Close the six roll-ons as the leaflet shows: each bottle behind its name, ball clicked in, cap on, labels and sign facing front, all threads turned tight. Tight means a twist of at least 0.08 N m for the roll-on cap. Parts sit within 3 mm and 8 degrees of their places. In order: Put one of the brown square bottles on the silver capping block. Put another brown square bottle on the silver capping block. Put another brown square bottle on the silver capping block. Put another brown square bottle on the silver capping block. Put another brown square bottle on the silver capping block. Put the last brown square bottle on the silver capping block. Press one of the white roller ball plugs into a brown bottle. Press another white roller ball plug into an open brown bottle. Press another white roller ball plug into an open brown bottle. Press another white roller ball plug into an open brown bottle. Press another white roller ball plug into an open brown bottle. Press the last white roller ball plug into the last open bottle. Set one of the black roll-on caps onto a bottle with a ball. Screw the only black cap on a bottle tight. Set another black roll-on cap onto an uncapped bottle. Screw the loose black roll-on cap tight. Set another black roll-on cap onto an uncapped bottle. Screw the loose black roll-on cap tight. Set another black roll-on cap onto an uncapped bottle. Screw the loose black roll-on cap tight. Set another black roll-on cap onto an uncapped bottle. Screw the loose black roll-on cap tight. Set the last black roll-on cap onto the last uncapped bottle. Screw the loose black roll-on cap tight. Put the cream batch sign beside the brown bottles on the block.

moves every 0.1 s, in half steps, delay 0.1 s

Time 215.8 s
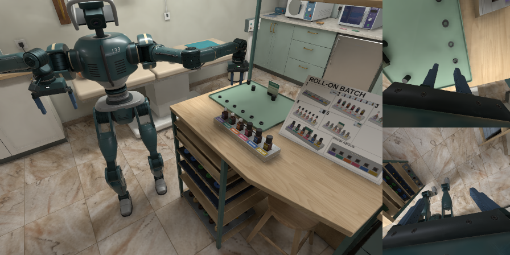C537 R358615445500600500404500473110e286572454 L560639537500600500400500499038e497584494

B468516482
B483508490
hold
hold
hold
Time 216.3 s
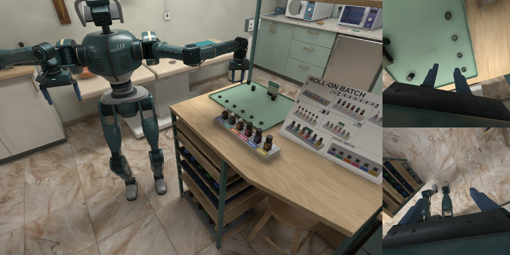C537 R356615459500600500403500477110e284572475 L562639542500600500400500503038e497584504

hold
hold
hold
hold
L506500511500482500500
L515500525500464500500
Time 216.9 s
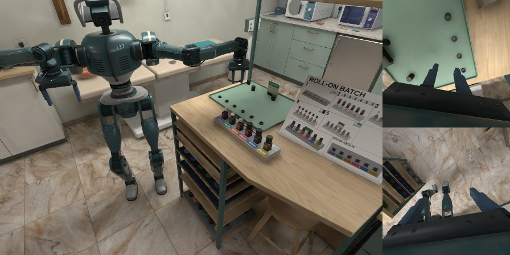C537 R356615458500600500403500477110e284572475 L561639541500600500400500503038e497584503

L529500547500446500500
L539500567500434500500
L551500588500426500500
L557502599502426499500
L560504604508426493500
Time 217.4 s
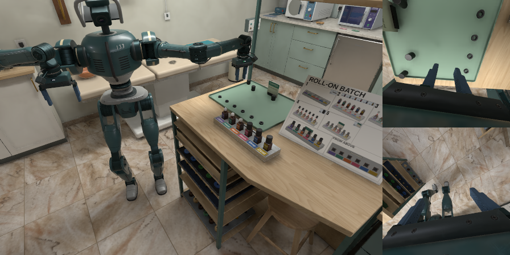C537 R356615458500600500403500477110e284572475 L568639553500600500408500460038e507584515

L561508606519428487500
L562514610522432484500
L560520604521442482500
L557534599518464484500
L550544587513484489500
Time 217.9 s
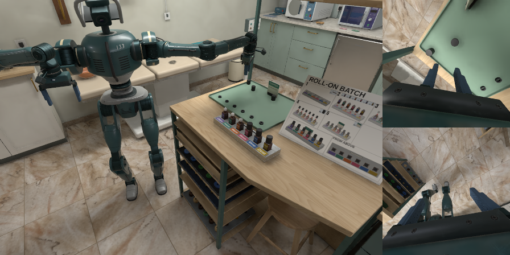C537 R356615458500600500403500477110e284572475 L586642584506599515456516412038e518590537

L538552563509496495500
L526554540
L514542516
L506526504
L500512500
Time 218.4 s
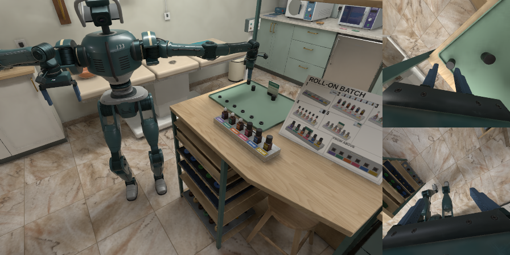C537 R356615458500600500403500477110e284572475 L594655599509597523463524410038e521595556

L500504500
hold
hold
hold
L499508496
L496520493
